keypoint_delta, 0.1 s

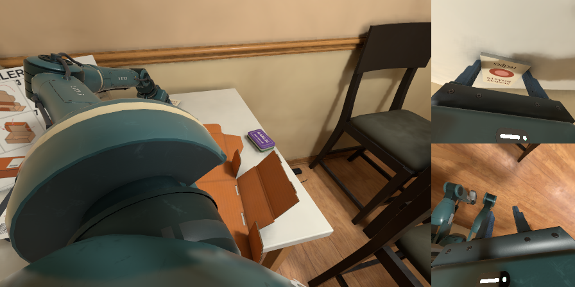R 356 346 -141, 0 100 0, 84 0 -55, 40. L -238 428 727, 14 86 49, -96 0 28, 89. Base. Head 63 41. Camera 443, 0 66 75, 100 0 0

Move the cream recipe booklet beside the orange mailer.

R500500500 L514462496524500501498500491 B500500500 E499500
